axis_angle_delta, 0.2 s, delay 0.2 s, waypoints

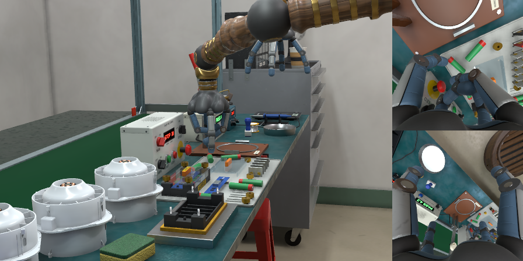R 622 -350 274, 0 0 -100, 0 100 0, 195, tips 0 -110 179, 109 0 179, 0 109 179, -109 0 179. L 777 8 59, -1 0 -100, -93 -38 1, 0, tips 0 -13 160, 45 0 179, 0 25 113, -45 0 179. Base. Camera 272 1627 426, 32 -93 -18, -95 -32 -3

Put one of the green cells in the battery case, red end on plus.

right position: 0.0 0.1 0.0; rotation: -0.32 -0.79 0.52 0.1; thumb: 0.0 0.0 0.0; middle: 0.0 0.0 0.0
left position: 0.3 -0.3 -0.7; rotation: -0.05 -0.52 -0.85 1.9; thumb: 0.0 -0.3 -0.2; index: 0.0 0.0 0.0; middle: 0.0 0.1 0.0; ring: 0.0 0.0 0.0
base: 0.0 0.0 -0.1
